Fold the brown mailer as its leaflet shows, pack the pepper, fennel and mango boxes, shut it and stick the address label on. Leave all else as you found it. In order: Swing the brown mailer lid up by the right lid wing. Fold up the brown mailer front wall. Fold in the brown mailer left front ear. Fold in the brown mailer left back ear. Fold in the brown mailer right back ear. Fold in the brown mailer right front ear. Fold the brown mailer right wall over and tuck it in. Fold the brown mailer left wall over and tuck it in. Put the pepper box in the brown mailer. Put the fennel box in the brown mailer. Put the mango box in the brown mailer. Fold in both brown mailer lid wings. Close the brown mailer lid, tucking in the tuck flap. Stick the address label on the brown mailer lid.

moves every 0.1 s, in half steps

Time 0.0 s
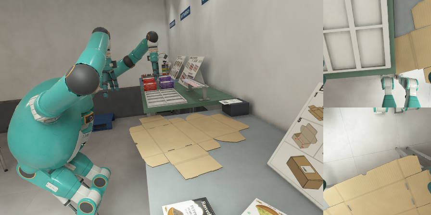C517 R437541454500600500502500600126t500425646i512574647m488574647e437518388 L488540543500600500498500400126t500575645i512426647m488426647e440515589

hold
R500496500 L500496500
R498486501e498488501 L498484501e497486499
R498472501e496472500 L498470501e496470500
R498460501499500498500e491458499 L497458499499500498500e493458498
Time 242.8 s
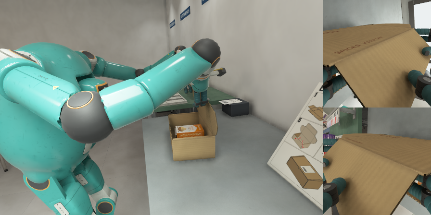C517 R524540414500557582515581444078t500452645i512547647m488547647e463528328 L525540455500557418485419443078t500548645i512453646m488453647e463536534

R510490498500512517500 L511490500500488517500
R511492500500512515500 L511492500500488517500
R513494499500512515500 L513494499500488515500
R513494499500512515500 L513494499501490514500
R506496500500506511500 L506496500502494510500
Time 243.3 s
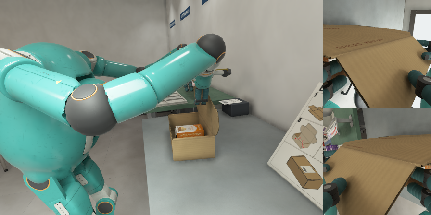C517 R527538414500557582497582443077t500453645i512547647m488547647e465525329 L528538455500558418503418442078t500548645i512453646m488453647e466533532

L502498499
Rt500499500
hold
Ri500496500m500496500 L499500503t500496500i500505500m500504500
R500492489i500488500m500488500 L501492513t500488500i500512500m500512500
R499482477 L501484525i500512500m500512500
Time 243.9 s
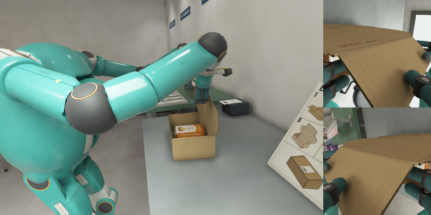C517 R527537412500557582496582443072t500452645i512541647m488541647e465525329 L528537457500558418503418442066t500542645i512460646m488459647e466533532

R500472461i500488500m500488500 L500472539t500503500i500512500m500512500
R499466449i500488500m500488500 L500466549i500512500m500512500
R501462442497498497500t500503500i500499500m500499500 L501462558503502497500t500497500i500501500m500501500
R502462439493494494500t500513500i500494499m500494499 L503464561506508493500t500484498i500504499m500504499
R506472444486486486500t500508500i500495500m500495500 L509474557515516483500t500497500i500503500m500503500
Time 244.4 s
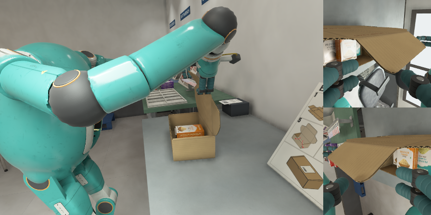C517 R527527398500560580501580440055t500458645i512531646m488530647e462519324 L528528472499560420498420440049t500535645i512469646m488469646e465526538

R511486451476476477500t500512500i500495500m500495500 L513488549523524476500t500495500i500505500m500505500
R513496456471472475500t500512500i500496500m500496500 L515496544528526474500t500496501
R513500463470472473500t500512500 L515500537528528472500t500489500i500503500m500503500
R510504470472472472500t500506499i500493499m500493499 L512504530527528470500t500492499i500507499m500507499
R509506475475470473500t500514496i500487497m500487497 L511508523525530471500t500497500i500501500m500501500
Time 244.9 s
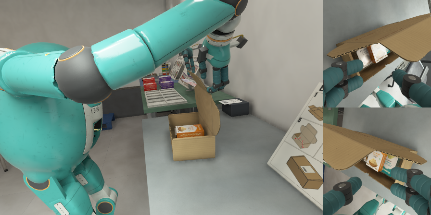C517 R531528387499579562537558427034t500472645i512523646m488523646e465510327 L532528483499579438462443428034t500528645i512476646m488476646e468515536

R509510484479468474500t500503500i500498500m500498500 L508512514519534473500t500495499i500504499m500504499
R507516495483464474500t500500501i500504501m500504501 L508516503514536475500t500499501i500498501m500498501
R503522503488462475500 L506522498511538474500t500499500
R503524507490460476500 L503522492509540475500
R502524510490460476500 L503524490508540476500i500499500m500499500
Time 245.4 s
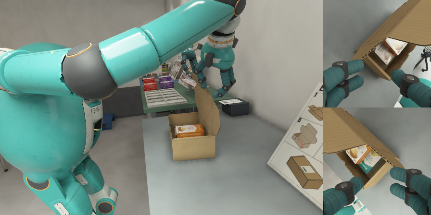C517 R532533386499586551573536441033t500474645i512525647m488524647e467509330 L533533483498586449426464442034t500526645i512475647m488475647e469513534

R504522509490460476500 L505522490508540476500
R504524509490460476500m500501500 L503524492509540475500
R503524507491462478500 L503522490508538477500
R500520506493470481500 L502518493505532481500
R502512506493478488500 L502514495505524485500
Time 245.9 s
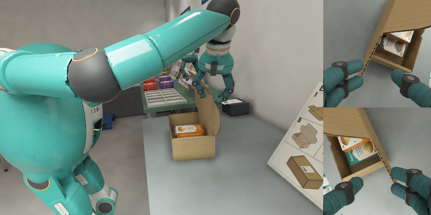C517 R533539388501590544593515467034t500474645i512525647m488525647e468511331 L534539481500590455406485470034t500526645i512475647m488475647e470515532

R501506504495488493500
R500502500499496498500
L500500500500500500500
hold
R503500501 L502502499
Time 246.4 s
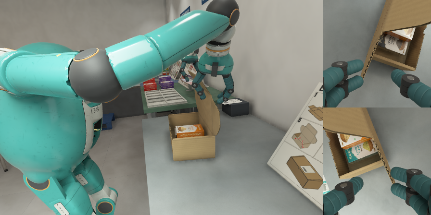C517 R533539388501590544595513471034t500474645i512525647m488525647e468511332 L534540481500590457405487472034t500526645i512475647m488475647e470515532

R512504502499500498500 L509506501499500498500
R520512501500498496500 L517512500
R517526500 L515526500499498498500
R511538500 L509538501
R506544500499500498500 L503544501
